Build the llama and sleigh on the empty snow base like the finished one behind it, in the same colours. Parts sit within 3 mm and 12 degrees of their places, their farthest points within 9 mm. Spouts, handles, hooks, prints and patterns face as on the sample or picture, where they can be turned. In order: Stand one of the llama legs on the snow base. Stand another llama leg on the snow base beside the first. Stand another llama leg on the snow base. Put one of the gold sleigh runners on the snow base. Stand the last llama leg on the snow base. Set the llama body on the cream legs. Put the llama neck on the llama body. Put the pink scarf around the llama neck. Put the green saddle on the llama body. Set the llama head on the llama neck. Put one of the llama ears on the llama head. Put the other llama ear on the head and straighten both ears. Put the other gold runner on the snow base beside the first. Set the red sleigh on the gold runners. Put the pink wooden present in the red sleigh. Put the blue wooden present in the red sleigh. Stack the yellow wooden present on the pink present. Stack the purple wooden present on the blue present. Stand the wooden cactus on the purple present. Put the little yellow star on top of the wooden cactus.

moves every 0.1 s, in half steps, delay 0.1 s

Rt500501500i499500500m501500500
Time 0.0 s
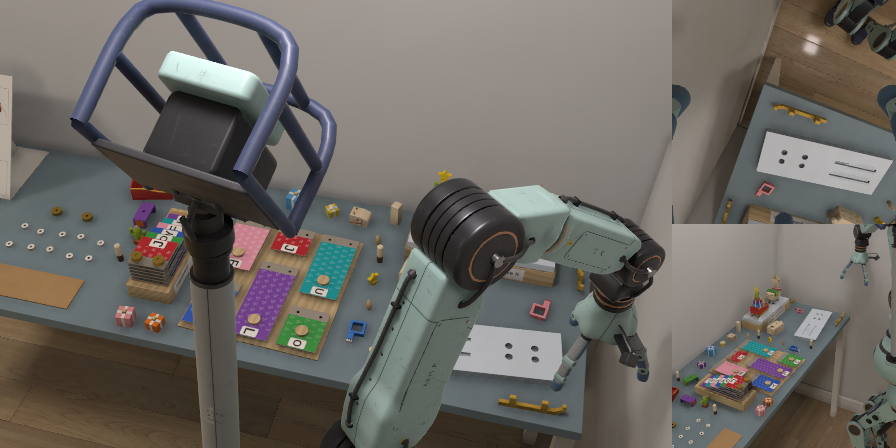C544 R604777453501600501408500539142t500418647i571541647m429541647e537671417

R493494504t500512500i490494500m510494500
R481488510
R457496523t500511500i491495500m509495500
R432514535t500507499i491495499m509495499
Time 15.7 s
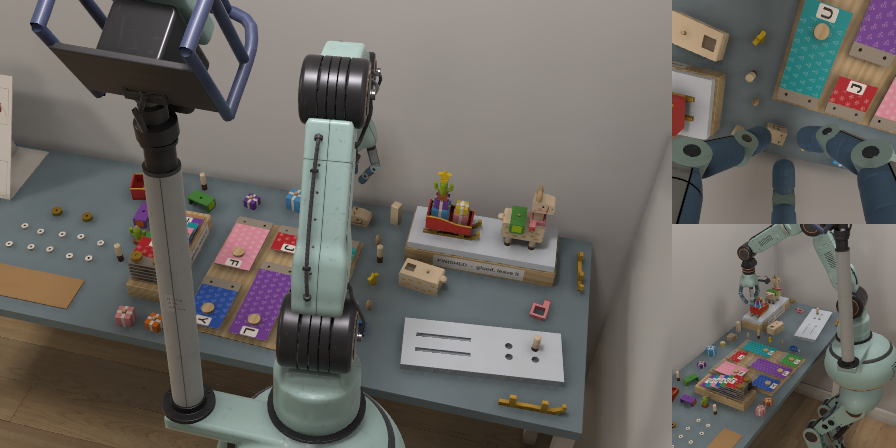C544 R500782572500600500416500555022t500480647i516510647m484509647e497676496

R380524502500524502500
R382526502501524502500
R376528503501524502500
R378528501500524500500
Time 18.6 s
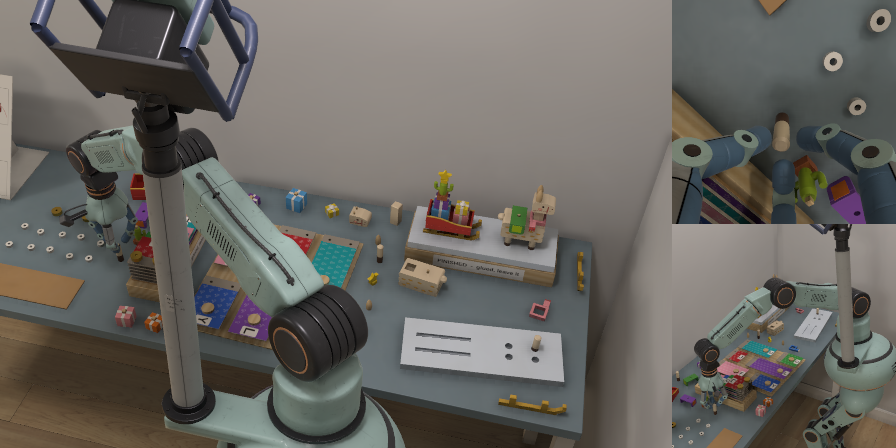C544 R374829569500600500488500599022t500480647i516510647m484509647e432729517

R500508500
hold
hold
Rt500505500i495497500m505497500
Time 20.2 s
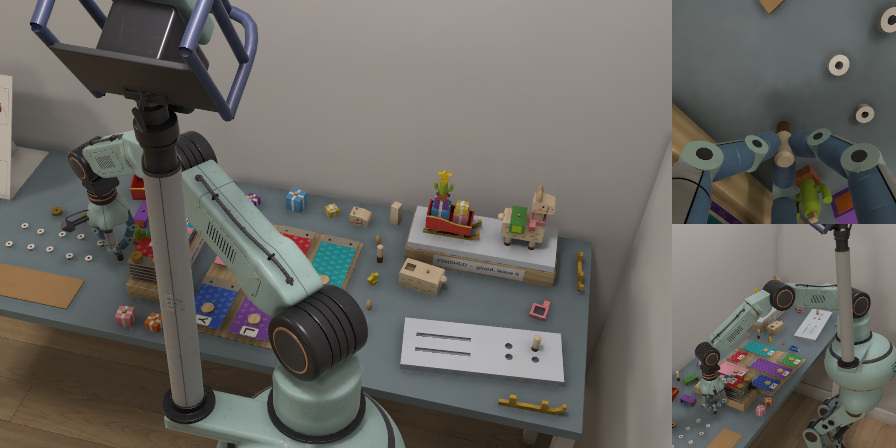C544 R374830569500600500488500599007t500488645i510507646m491505646e432730517

R520434493
R536416486
R551406484
R562402480
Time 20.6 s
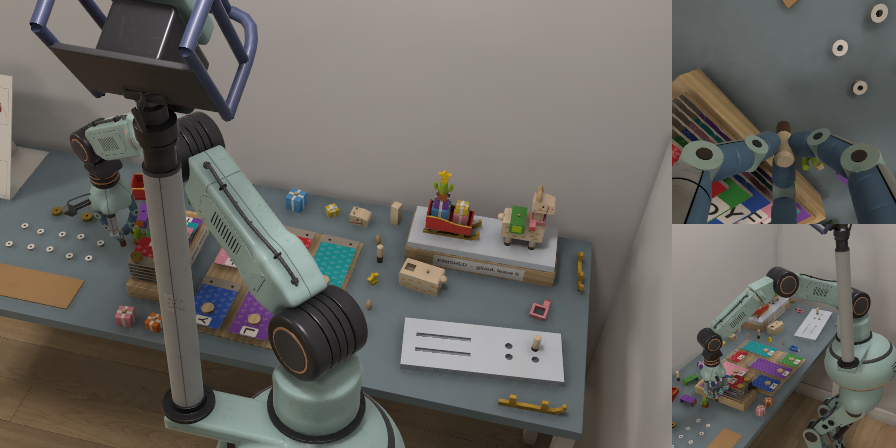C544 R382812567500600501488499599007t500488645i510507646m491505646e440712513

R579420472
R595444465498502500500
R605470464
R612486461
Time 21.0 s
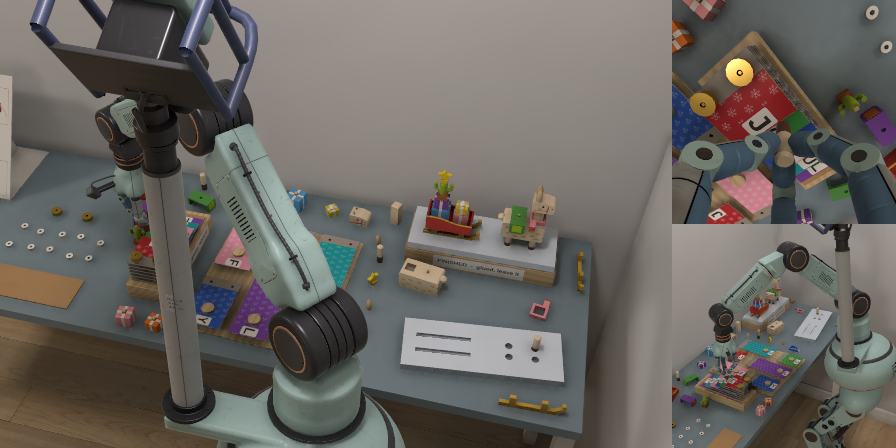C544 R399800561499600500489499599007t500488645i510507646m491505646e450697508

R614498462
R615502460499502498500
R615504460
R615506460498502500500
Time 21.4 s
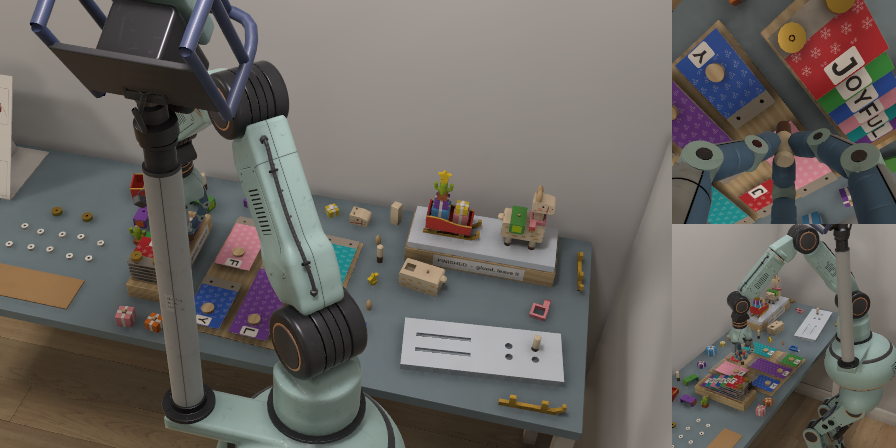C544 R427800552499600500489500599007t500488645i510507646m491505646e469682499

R615508460
R612508461
R613508459
R615508460499502498500
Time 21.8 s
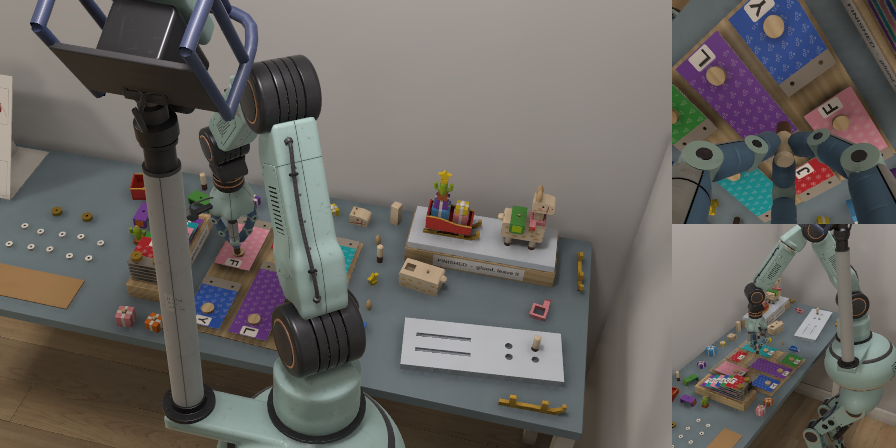C544 R449801544499600500490500600007t500488645i510507646m491505646e479676494

R612508461
R612508461
R612510461500502500500
R612510461
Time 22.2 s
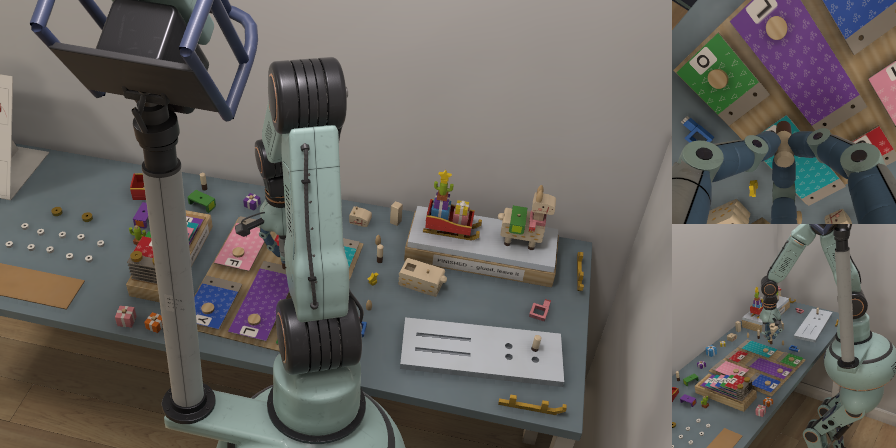C544 R478804535499600500491500600007t500488645i510507646m491505646e491671485

R614510462499502498500
R614512462499502498500
R614512462
R614512462
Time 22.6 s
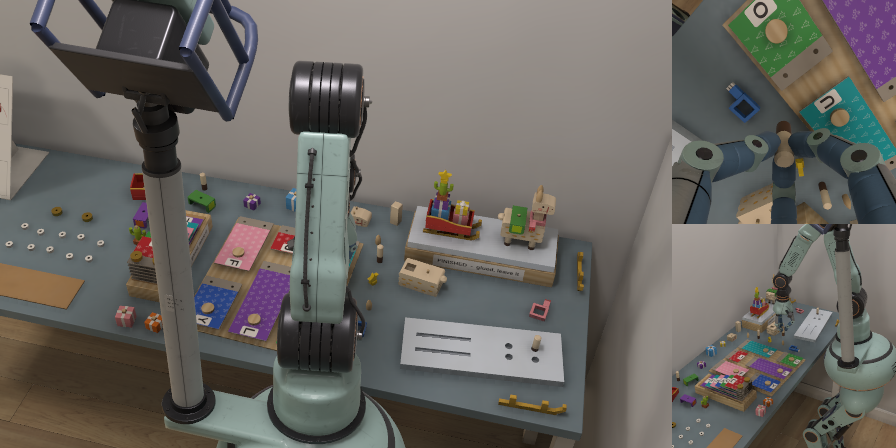C544 R503806527499600500493500600007t500488645i510507646m491505646e498670481

R614512464499502498500
R614514464
R616514462500502498500
R616514462
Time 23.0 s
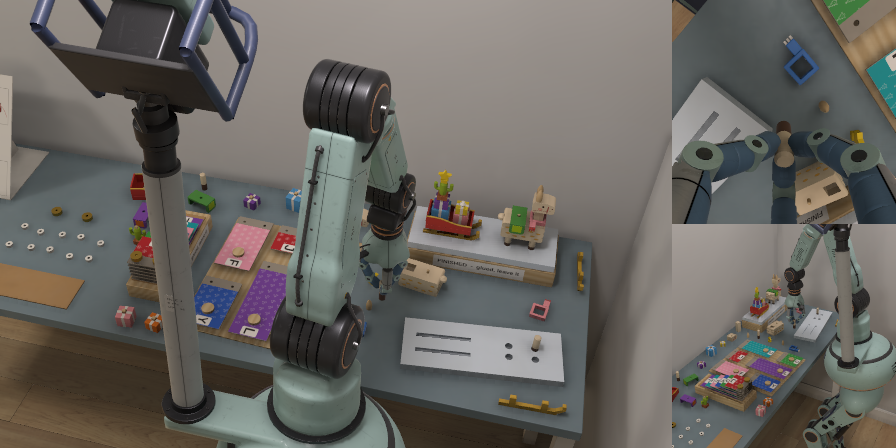C544 R525809519499600499493501600007t500488645i510507646m491505646e503670482

R614514462
R616516462499502498500
R616516462
R616516464
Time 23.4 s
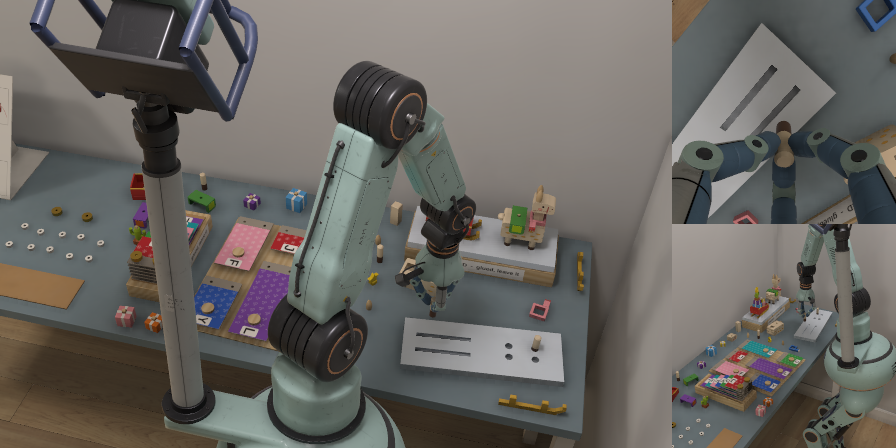C544 R550812511499600500495500600007t500488645i510507646m491505646e515673483

R616516464
R616518462
R618518463500502500500
R618518463
